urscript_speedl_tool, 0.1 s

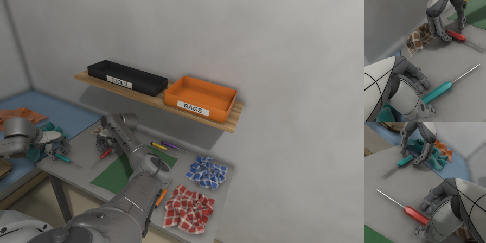R -274 729 735, 0 100 -1, -93 1 38, 35, tips 14 25 134, 25 76 135, 6 77 135, -11 78 131. L -472 727 681, 0 100 0, -42 0 -91, 35, tips 14 -25 134, 25 -77 135, 6 -77 135, -11 -77 131. Base. Camera 752, 7 57 82, 99 -13 0

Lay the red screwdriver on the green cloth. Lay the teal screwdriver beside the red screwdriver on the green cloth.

speedl(in_tool([0.003, 0.000, 0.020, 0.00, 0.00, 0.00]), a=5) # right
rq_move(168) # right
set_thumb([0.000, 0.000, 0.000]) # right
set_index([0.000, 0.000, 0.000]) # right
set_middle([0.000, 0.000, 0.000]) # right
set_ring([0.000, 0.000, 0.000]) # right
speedl(in_tool([-0.003, -0.003, 0.022, 0.00, 0.00, 0.00]), a=5) # left
rq_move(168) # left
set_thumb([0.000, 0.000, 0.000]) # left
set_index([0.000, 0.000, 0.000]) # left
set_middle([0.000, 0.000, 0.000]) # left
set_ring([0.000, 0.000, 0.000]) # left
set_base([0.000, 0.000, 0.00])
